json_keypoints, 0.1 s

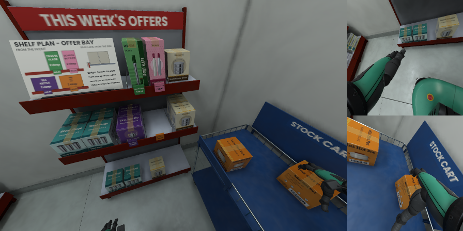R 307 -581 880, 1 1 -100, 95 -31 1, 96, tips 15 -36 106, 21 130 106, 4 130 108, -13 131 104, -31 125 83. L 167 259 622, -4 -32 -95, -65 -71 27, 29, tips 56 -104 75, 26 -143 97, 4 -153 102, -18 -145 97, -40 -123 85. Base. Head 0 36. Camera 101 0 1426, 79 0 -61, 0 -100 0
{"right": {"points": [305.3, -581.9, 1000.3, 251.6, -562.9, 879.8, 361.9, -598.7, 880.8], "thumb": [15.0, -36.4, 106.0], "index": [20.9, 129.9, 106.4], "middle": [4.3, 130.5, 108.1], "ring": [-12.6, 130.8, 104.2], "little": [-30.6, 124.8, 83.4]}, "left": {"points": [172.2, 297.3, 736.1, 151.0, 241.5, 629.1, 183.2, 276.6, 615.9], "thumb": [55.8, -103.6, 74.9], "index": [26.4, -143.1, 97.0], "middle": [4.0, -152.9, 102.1], "ring": [-17.9, -144.6, 97.2], "little": [-39.7, -122.7, 85.2]}, "base": [0.0, 0.0, 0.000], "head": [0.001, 0.627]}

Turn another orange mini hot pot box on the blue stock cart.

{"right": {"points": [324.2, -605.8, 1011.0, 274.6, -578.8, 890.4, 377.0, -633.2, 891.7], "thumb": [15.1, -36.5, 105.9], "index": [20.8, 130.6, 106.8], "middle": [4.3, 130.9, 108.7], "ring": [-12.6, 130.9, 104.2]}, "left": {"points": [172.3, 297.3, 736.0, 151.3, 241.7, 629.0, 183.2, 276.5, 615.8], "thumb": [55.8, -104.0, 75.1], "index": [26.5, -142.7, 97.4], "middle": [4.0, -152.7, 102.1], "ring": [-17.9, -144.0, 97.8], "little": [-39.7, -121.9, 85.7]}}
